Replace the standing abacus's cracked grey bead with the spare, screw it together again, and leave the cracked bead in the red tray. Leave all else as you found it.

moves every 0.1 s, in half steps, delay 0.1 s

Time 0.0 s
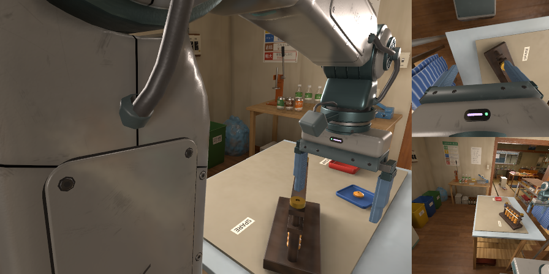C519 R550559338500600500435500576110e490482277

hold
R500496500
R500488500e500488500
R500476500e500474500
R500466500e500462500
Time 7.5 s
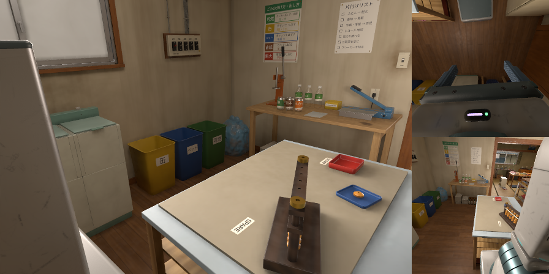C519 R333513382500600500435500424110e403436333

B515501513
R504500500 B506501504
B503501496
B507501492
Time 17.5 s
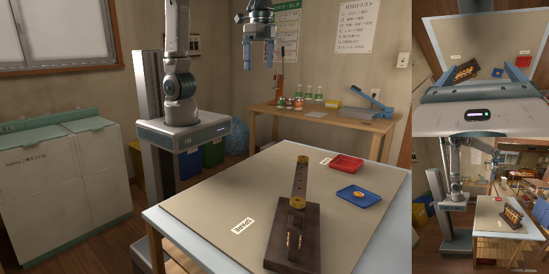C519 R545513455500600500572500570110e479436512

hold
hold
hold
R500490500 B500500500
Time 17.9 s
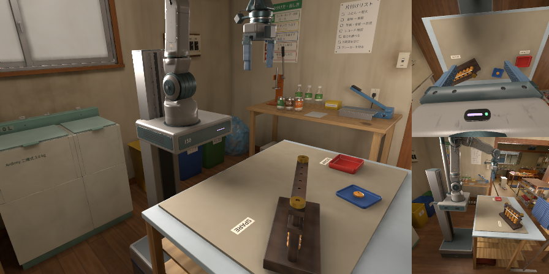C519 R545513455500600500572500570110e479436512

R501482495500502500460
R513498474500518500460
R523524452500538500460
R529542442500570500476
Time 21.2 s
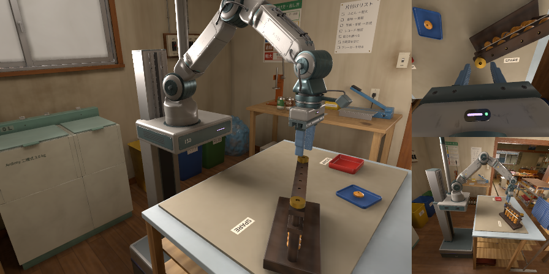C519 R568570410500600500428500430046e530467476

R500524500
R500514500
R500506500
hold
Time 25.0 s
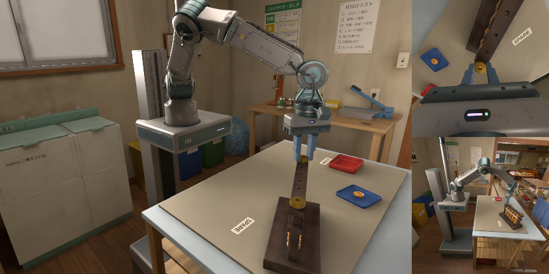C519 R568573410500600500402500482027e494477441

hold
hold
R498500497498552501512e507492508
R498500497498602501500
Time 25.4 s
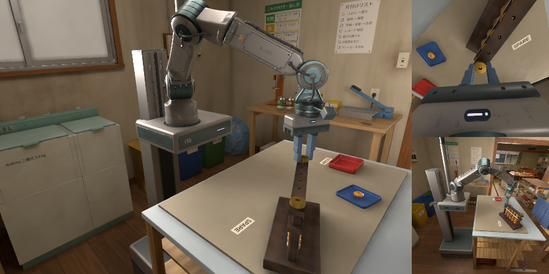C519 R568573410500600500402500479027e493478441

R496500498500624500500
R499502503499624498500
R501500502500624500500
R502500503500624500500
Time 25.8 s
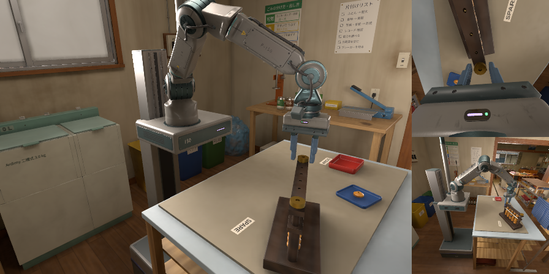C519 R567573409500600500429500571039e499472447

R501500502500624500500
R501500502499624498500
R500500500499624498500
R500498500500624500500e525488523
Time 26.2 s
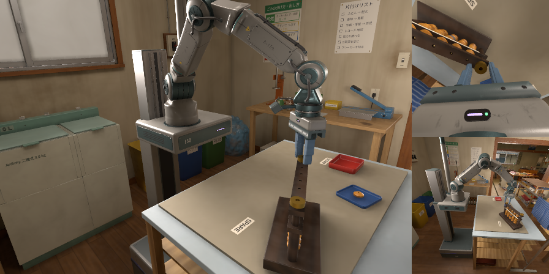C519 R568573410500600500511500599039e505469453

R500498500500624500500
R499500498500624500500
R500500500500624500500
R500500500500622500500
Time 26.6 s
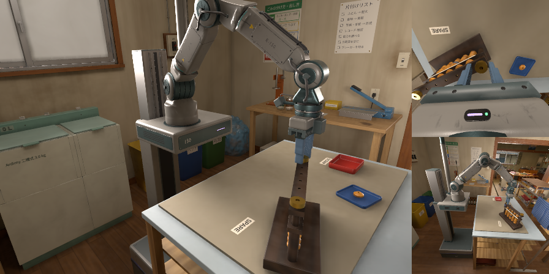C519 R568573409500600500585500553039e511467458

R500500500499622498500
R498500501499624498500
R498500501500624500500
R500500500500624500500
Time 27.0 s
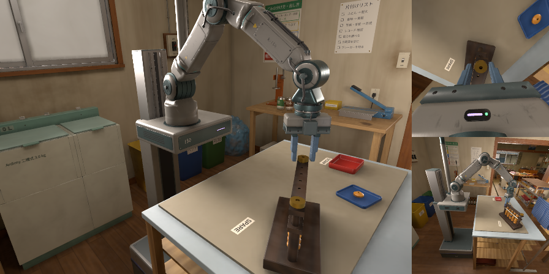C519 R568573410500600500594500467039e517466464

R500500500500624500500e525502523
R501500502500624500500
R500500500500622500500
R500500500500622500500
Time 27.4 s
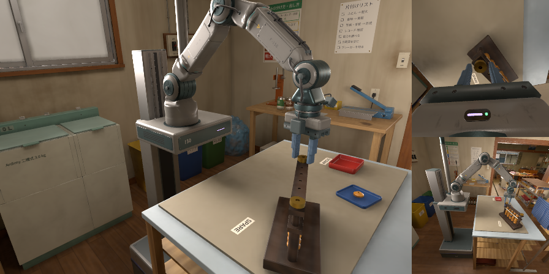C519 R568573410500600500533500406039e523466469

R500500500498624501500
R500498500498608501472
R501500502499524498500
R500500500500434500500
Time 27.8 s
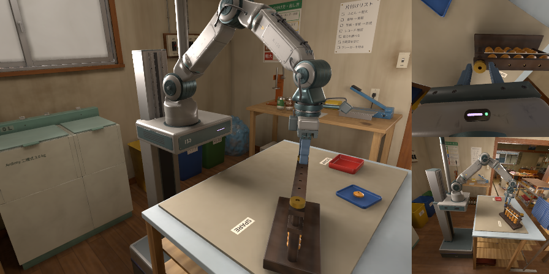C519 R568573410500600500472500404029e528467473

R497500499500386500500
R497500499500374500500e464492470
R497500499500374500500
R497500499501374502500
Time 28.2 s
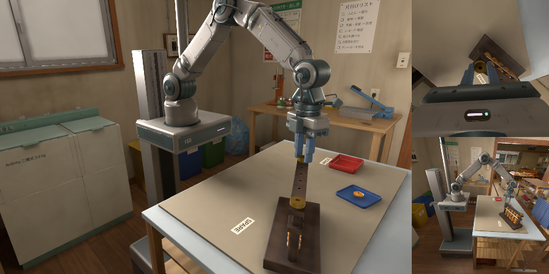C519 R568573410500600500544500410029e523466469

R497500499501376502500
R497500499501376502500
R497500499501376502500
R497502499501376502500
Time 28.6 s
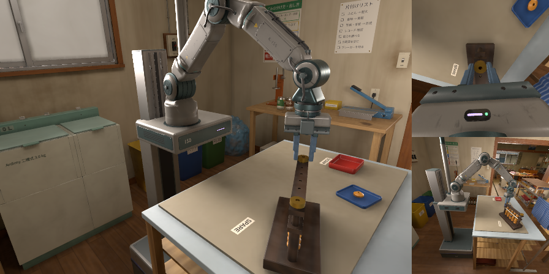C519 R568573410500600500598500479029e517466464

R497502499501376502500e467508468
R497502499499376503500
R497502499499376503500
R497502499499376503500
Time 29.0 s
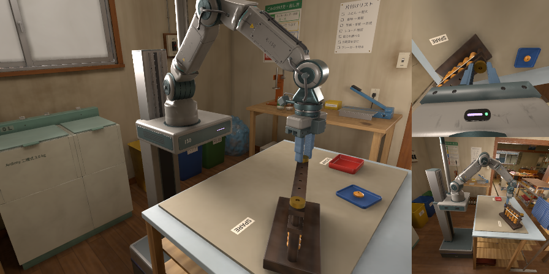C519 R568573410501600500570500572029e509467457

R496502498499376503500
R496502498499376503500
R496502498499376503500
R496502498499376503500e470518469
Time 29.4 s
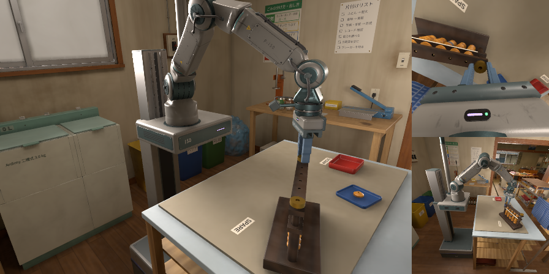C519 R568573410500600500487500599029e504469451

R496502498499376503500
R496502498501376502500
R496502498501376502500
R496502498501376502500
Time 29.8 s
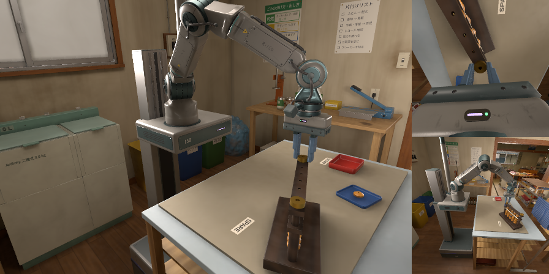C519 R568573410500600500421500561029e499472447

R496502498501376502500
R498502497501386502500e475528473
R498502497499426503500
hold
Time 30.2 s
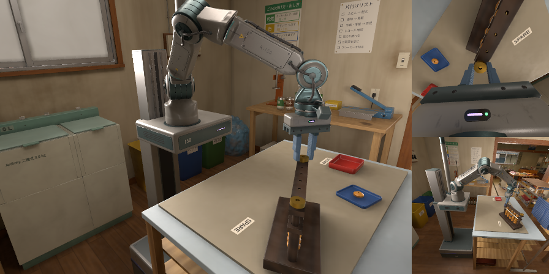C519 R568573410500600500402500479029e493478441

hold
hold
R496502498500550500510
R496502498500600500500
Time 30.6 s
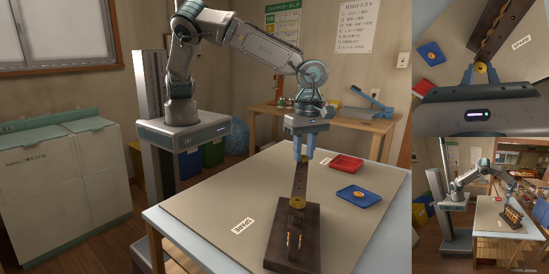C519 R568573410501600500401501488031e493477441

R498502497498624501500
R503498501498626501500
R501498502500624500500e527480526
R501500502500624500500
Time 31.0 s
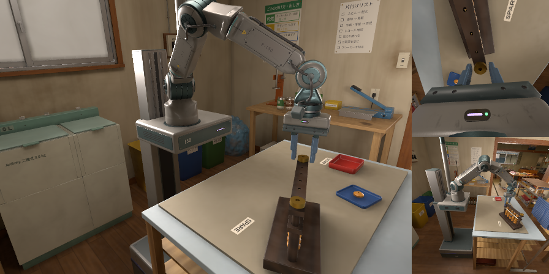C519 R568573410500600500429500570039e499472447

R500500500500624500500
R501498502500624500500
R500500500499624498500
R499500498499624498500
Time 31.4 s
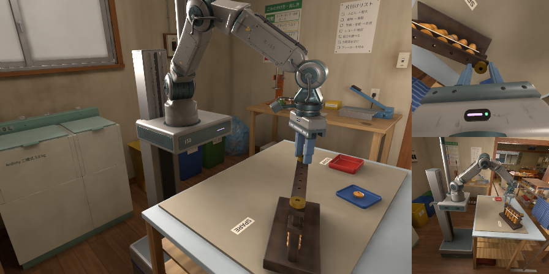C519 R568573410500600500500500600039e504469451

R498500501500624500500e525490523
R500498500500624500500
R500500500500624500500
R500500500500622500500
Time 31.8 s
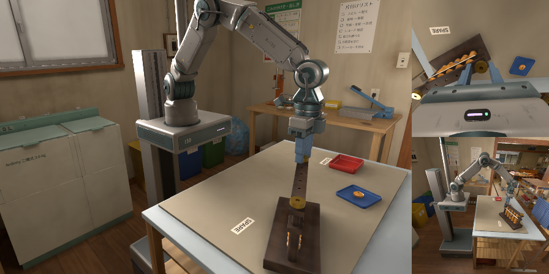C519 R568573409500600500585500553039e511467458

R501500502500622500500
R500500500499624498500
R500500500499624498500
R500500500500624500500
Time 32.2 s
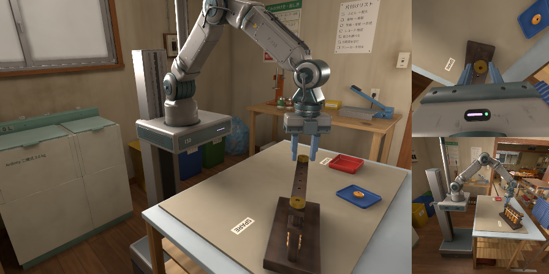C519 R568573410500600500594500467039e517466464

R500500500500624500500e526500522
R500500500500624500500
R498500501500624500500
R501500502500622500500
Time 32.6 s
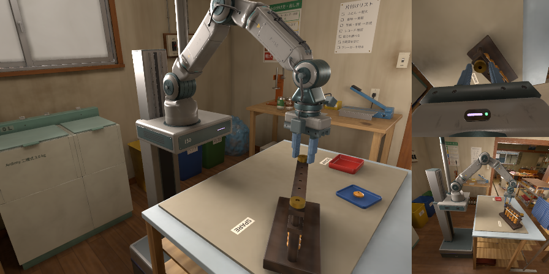C519 R568573409500600500532500405039e523466468

R501500502500622500500
R500500500498608501472
R499500498498524501500
R500500500500432500500
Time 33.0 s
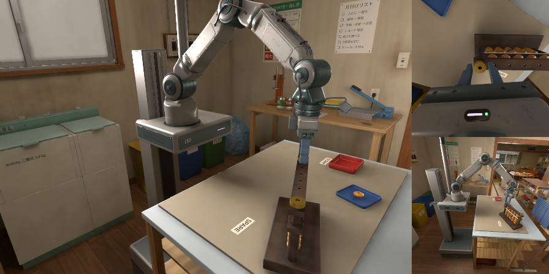C519 R568573410499600500472499404027e528467473

R497500499500386500500
R497500499500376500500e462494471
R497500499501374502500
R497500499501376502500
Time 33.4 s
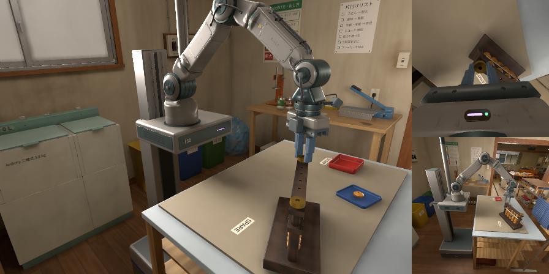C519 R568573410500600499554499416027e521466467

R497500499501376502500
R497500499501376502500
R497500499501376502500
R497500499501376502500
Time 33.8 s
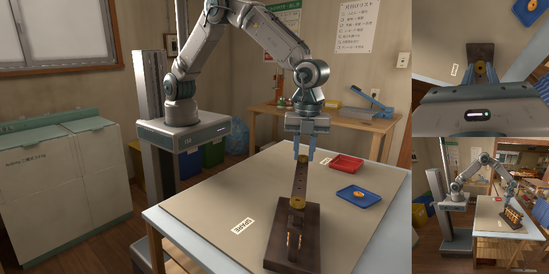C519 R568573410501600499599499490027e515466462

R497500499501376502500
R497500499499376503500
R497500499499376503500e470510469
R497500499499376503500
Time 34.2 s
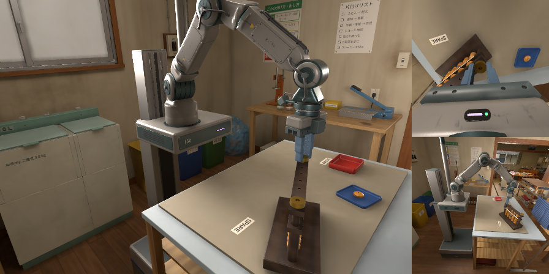C519 R568573410501600500570499572027e509467457

R496500498499376503500
R496500498499376503500
R496500498499376503500
R496500498499376503500
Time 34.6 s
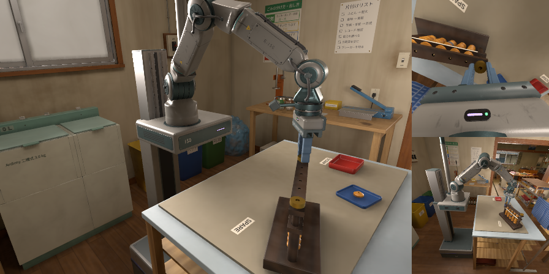C519 R568573410500600500487500599027e503470451

R496500498498376501500
R496500498498376501500e469520471
R496500498498376501500
R498500497498376501500
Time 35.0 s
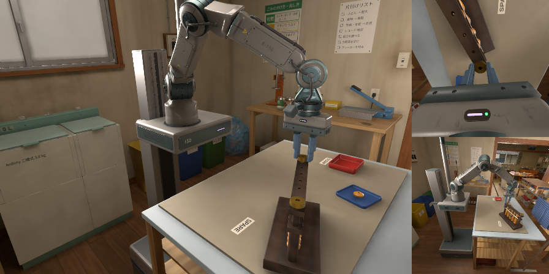C519 R568572410500600500421500561027e499472447

R498500497499376503500
R498500497499386503500
R498500497498426501500
hold
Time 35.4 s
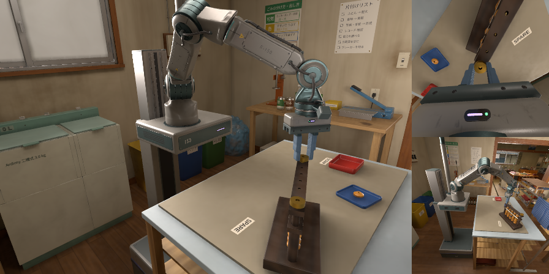C519 R568572410500600500402500479027e493478441

hold
hold
R498500497500550500512
R498500497500600500500e517482518
